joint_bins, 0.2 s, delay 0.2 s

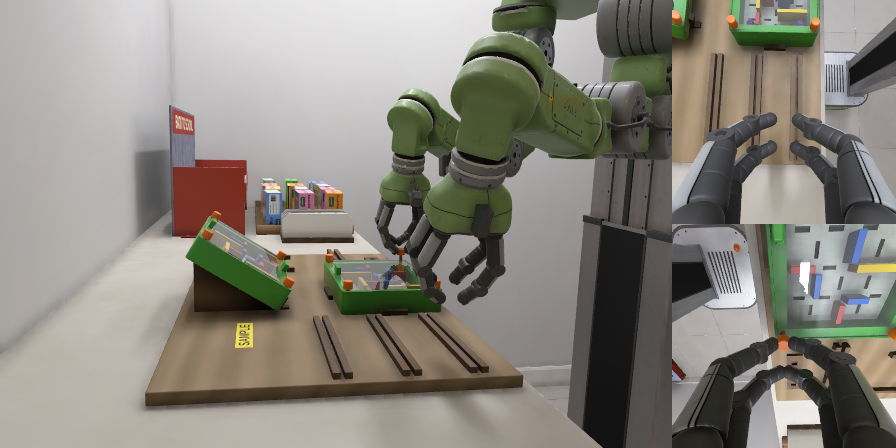R joints -37 -23 79 54 93 163 138, 396 -25 84, 0 -25 -97, 100 0 0, 8, tips 18 -12 146, 18 12 147, -18 5 145, -18 -5 145. L joints 38 -6 87 20 86 -153 32, 445 377 108, 0 -42 -91, -100 0 -1, 16, tips 18 16 146, 18 -16 146, -18 -16 146, -18 15 147. Torso joints 771. Base. Camera 683 1002 277, -15 -98 -15, -99 15 2

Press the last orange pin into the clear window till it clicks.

128 128 125 130 129 127 129 0 128 128 128 128 128 128 128 128 128 128 128 128 128 128 128 128 128 128 128 31 128 128 128 128 128 128 128 128 128 128 128 128 128 128 128 128
